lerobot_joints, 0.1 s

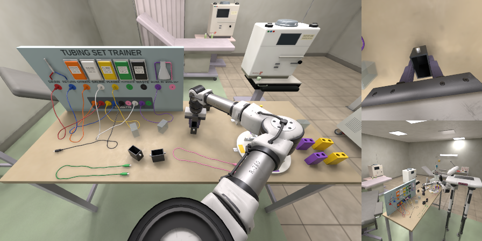R joints 54 95 -100 93 -86 80 46, 781 -79 56, 0 0 -100, -13 -99 0, 36. Torso joints 684. Base. Head 0 45. Camera 252 0 628, 71 0 -71, 0 -100 0
{"j1.pos": 53.8, "j2.pos": 95.1, "j3.pos": -100.0, "j4.pos": 92.8, "j5.pos": -85.5, "j6.pos": 79.9, "j7.pos": 45.5, "grip.pos": 32, "t1.pos": 684.0, "forward.pos": 0.0, "left.pos": 0.0, "turn_left.pos": 0.0, "pan.pos": 0.0, "tilt.pos": 45.0}

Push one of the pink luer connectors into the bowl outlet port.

{"j1.pos": 54.3, "j2.pos": 95.4, "j3.pos": -100.4, "j4.pos": 93.1, "j5.pos": -85.3, "j6.pos": 79.5, "j7.pos": 55.5, "grip.pos": 28, "t1.pos": 684.0, "forward.pos": 0.2, "left.pos": 0.0, "turn_left.pos": 0.0, "pan.pos": 0.2, "tilt.pos": 45.0}
